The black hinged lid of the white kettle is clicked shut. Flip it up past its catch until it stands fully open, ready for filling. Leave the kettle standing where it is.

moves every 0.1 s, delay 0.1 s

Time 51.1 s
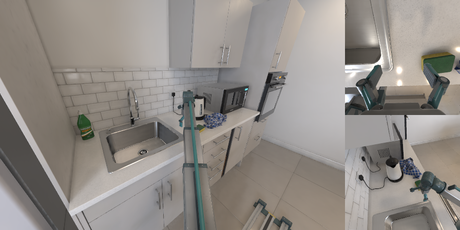C522 R527605446500600501581499559096e526559423

hold
B500496500
B500484500
B500469500
B499456500
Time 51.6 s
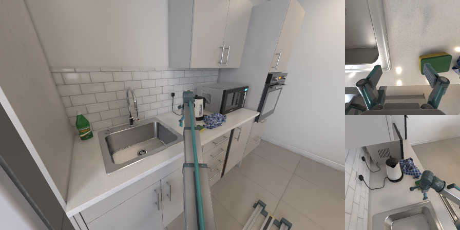C522 R527605446500600501581499559096e527559423

B499447500
B500443501
B500443501
B499447500
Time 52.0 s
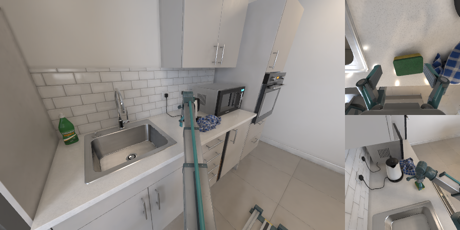C523 R527605446500600501581499559096e524559421

B499456500
B500468500
B500483500
hold
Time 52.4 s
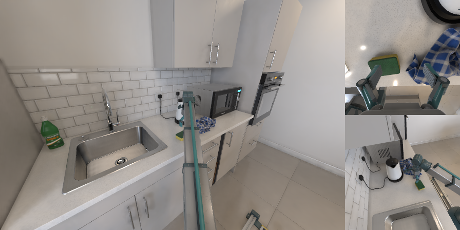C523 R527605446500600501581500559096e525559422

hold
hold
hold
hold
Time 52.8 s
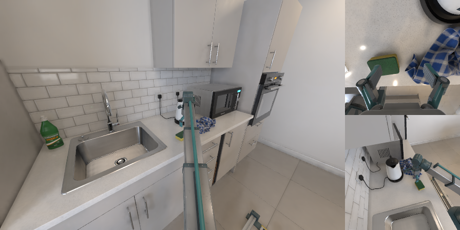C522 R527605446500600501581499559096e526559423

R500495503503501501460
R500490506506502503460
R501482510511503506460
R502476512515504508460
R502470513519505509460
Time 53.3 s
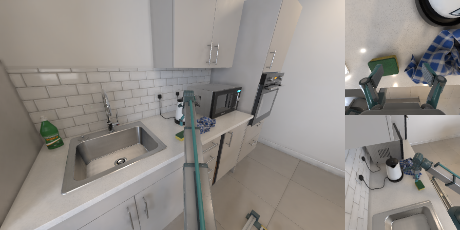C522 R527601448496600509582498557079e529555421

R503466513521506510500
R503462512522506510500
R503461511522506511500
R504460511522506511500
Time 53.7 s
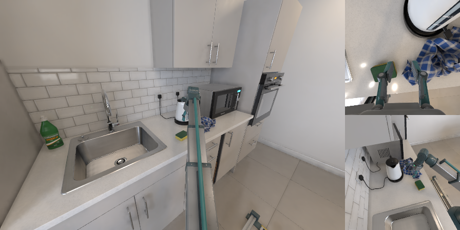C522 R528590453487594531586495551045e534549412

R503460511522505511500
R503461512521505511500
R503462513521506510500
R503464515522506510500
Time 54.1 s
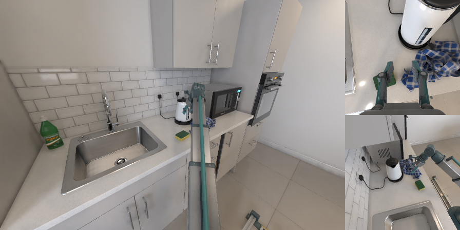C522 R529579456480584551589494545045e538545406

R502465518522506511500
R502467521522506511500
R501470524522506511500
R499474528522506511500
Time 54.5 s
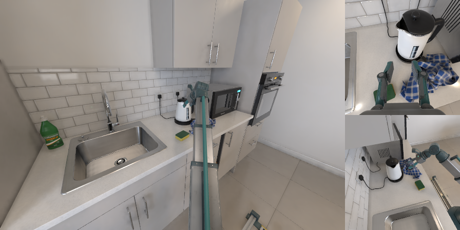C522 R530568461475566571592495538045e541544401

R498478532522506510500
R497482534520505510500
R496487532517505508500
R497492527513504507500
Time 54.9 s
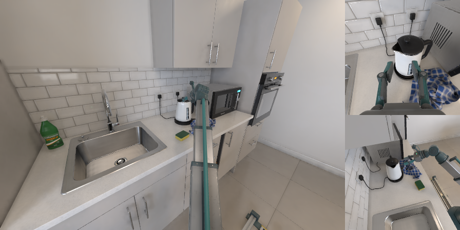C522 R529560471474545585595497531045e541548402

R497496520510503505500
R499497512
R499499506
hold
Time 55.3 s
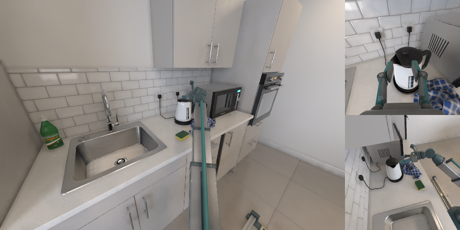C522 R528558478474532591596500527045e540552405

hold
hold
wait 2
R499503513
R497507527
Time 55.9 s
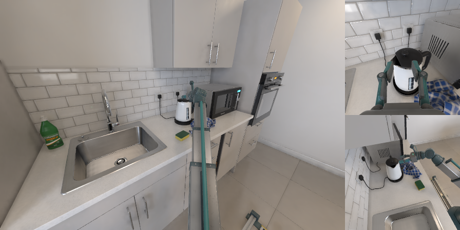C522 R528558479474531592596500527045e540553406

R494512545
R492514555
R491514551501501500500
R492512540
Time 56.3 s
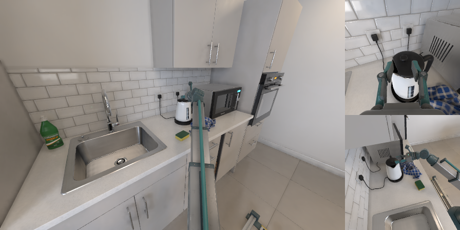C522 R527561491474531592596500527045e539555417

R495507523
R498503511
hold
R500500501500500500460
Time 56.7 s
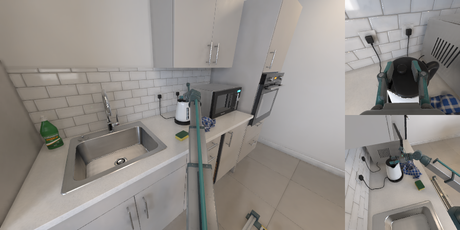C522 R525564501475530592597500526045e537557426

R500500501500500500460
R500500501500500500460
R499500500500500500460
hold
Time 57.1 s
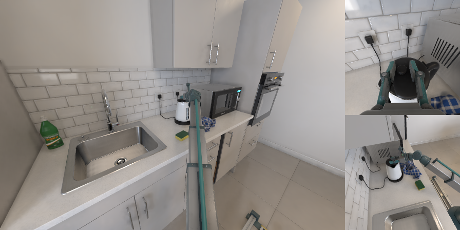C522 R525564501475530592597500526023e537557426

hold
hold
hold
R501497501497500504500
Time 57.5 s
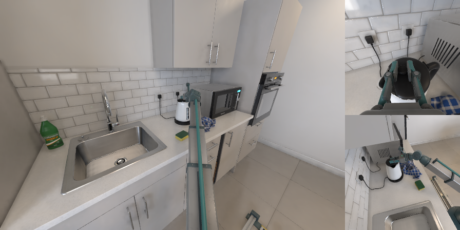C522 R525564501475530592597500526022e537557426

R503494502494500508500
R505490503490500513500
R506487504487500517500
R508486506485500519500
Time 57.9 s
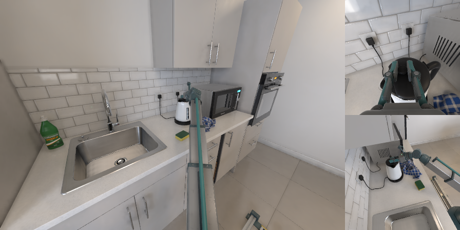C522 R525562502473533590596508526022e538554428

R509485507485500520500
R510486507485500520500
R510487508485500520500
R511487509485500520500
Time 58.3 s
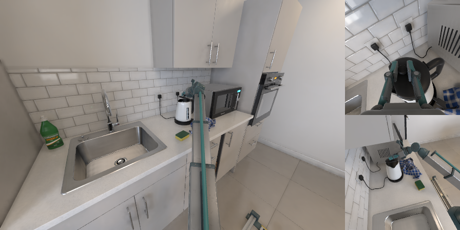C522 R528557504463542583590537522022e547544436

R512488509485500520500
R512489510485500520500
R513490510485501520500
R514492511485501520500
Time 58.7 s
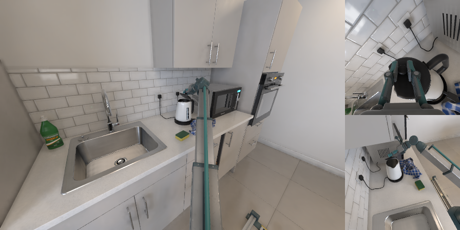C522 R531554506454546576581557515022e554539441

R514493511484500520500
R515494512484500520500
R515495512484500520500
R515497512485501520500
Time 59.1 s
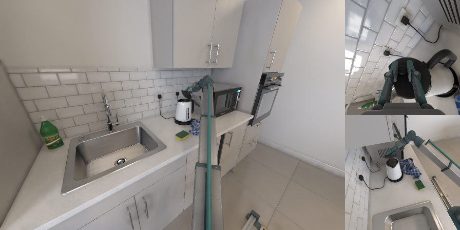C522 R536551509443547567565576503022e563536449

R516498512485501520500
R515499511486500519500
R513500510487500517500
R511500508490500513500
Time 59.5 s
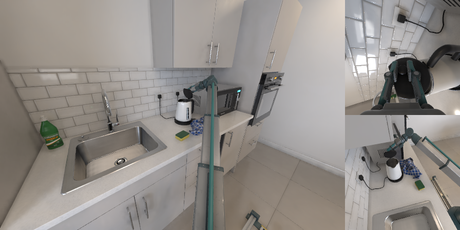C522 R540551513432543560546588488022e573537457

R508500506493500510500
R505500504496500506500
hold
hold
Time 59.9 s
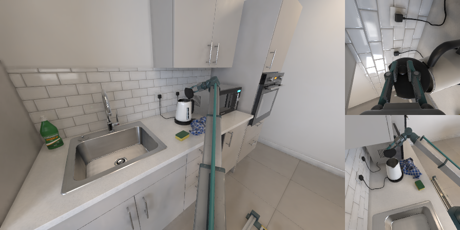C522 R543551515427540555534592479022e579539462

R501499501500501500500
hold
hold
R500499500
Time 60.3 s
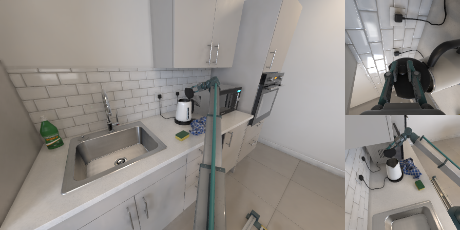C522 R544551515426539555533592478022e579539462

R500500500500500500500
hold
hold
hold
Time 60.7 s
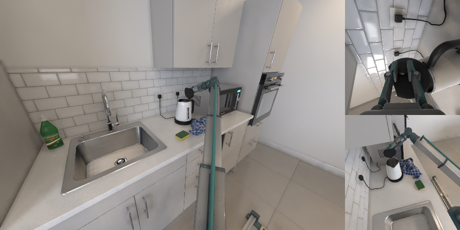C522 R544551515427540555533592478022e579539462

R500500500
hold
hold
hold
R500500500500500500523
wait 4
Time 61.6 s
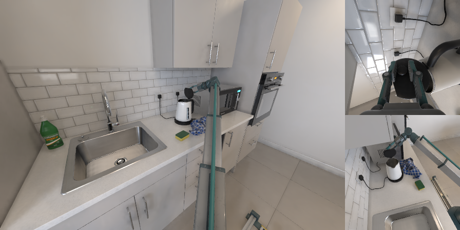C522 R544551515427540555533592479034e579539462

hold
R501500499
R507496494
R515492487500500501540
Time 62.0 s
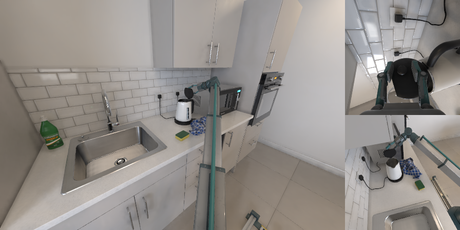C522 R544551515427540555533592479045e579539462

R528487474500500501540
R540486462500500500540
R544487455500500500540
R541490454500500500534
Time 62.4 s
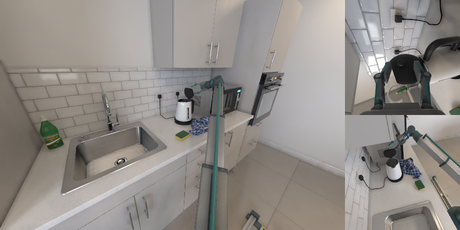C522 R551548508426539555533592478061e586537456

R533495461
R525498469
R516499480
hold
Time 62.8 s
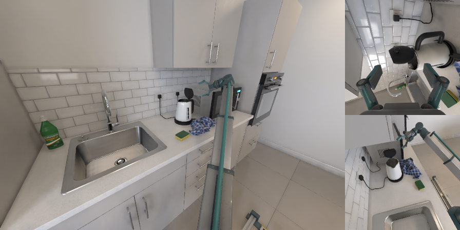C522 R563546495426539555533592478095e596535443

hold
hold
hold
hold
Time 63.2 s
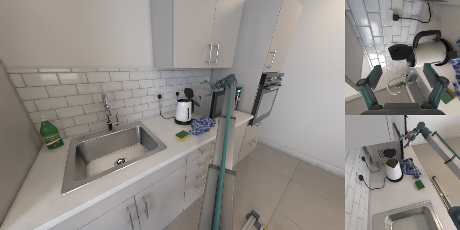C522 R565546492426539555533592478095e598535441

hold
hold
hold
hold
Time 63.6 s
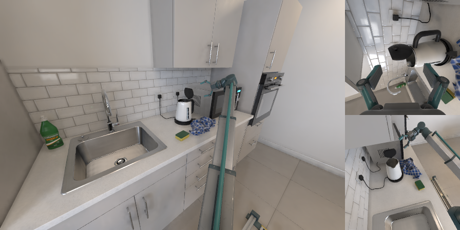C522 R565546492426539555533592478095e598535441

hold
hold
hold
hold
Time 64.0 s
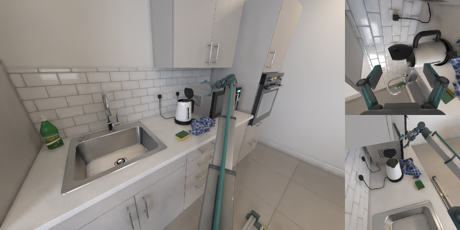C522 R565546493426539555533592478095e598535441

done
